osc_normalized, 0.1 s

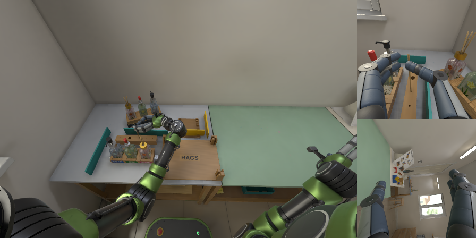R 392 -625 288, 61 -79 4, -2 3 100, 126, tips 0 -75 146, 12 74 147, -12 74 147. L 586 238 179, -4 99 -11, 100 3 -6, 11, tips 0 -13 133, 12 -41 147, -12 -41 147. Base. Camera 111 1 749, 66 2 -75, 3 -100 0

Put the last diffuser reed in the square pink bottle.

[0.000, 0.000, 0.000, 0.000, 0.000, 0.000, -1.00, 0.000, 0.000, 0.000, 0.000, 0.000, 0.000, 0.000, 0.000, 0.000, 0.001, 0.019, -0.004, 0.000, 0.000, 0.000, 0.82, 0.000, 0.000, 0.000, 0.000, 0.000, 0.000, 0.000, 0.000, 0.000, 0.000, 0.000, 0.000]
